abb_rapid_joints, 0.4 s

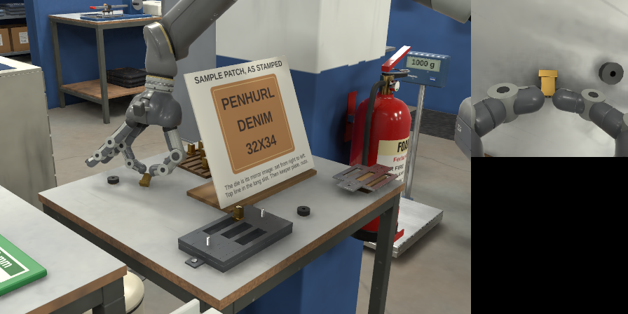R joints 19 63 -10 65 13 66 -51, 725 -224 25, 12 26 -96, 98 -18 8, 7, tips 0 -17 158, 30 116 164, 0 13 160, -30 119 162. Torso joints 791. Base. Camera 418 760 446, 11 -93 -35, -99 -12 1
MoveAbsJ [19.4,63.0,-10.2,65.1,13.3,65.8,-50.8], vmax, fine, tool0;
g_MoveTo 6.8;
Set_thumb [0.0,-17.2,157.9];
Set_index [30.3,116.1,164.4];
Set_middle [0.0,12.9,159.8];
Set_ring [-30.3,119.1,162.0];
Set_torso [790.6];
Set_base [0.0,0.0,0.0];

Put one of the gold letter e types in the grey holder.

MoveAbsJ [10.0,61.5,-17.4,67.8,8.4,61.1,-40.4], vmax, fine, tool0;
g_MoveTo 4.0;
Set_thumb [0.0,-15.3,156.9];
Set_index [30.3,119.8,161.1];
Set_middle [0.0,11.2,159.1];
Set_ring [-30.3,119.6,161.4];
Set_base [0.2,0.0,0.0];
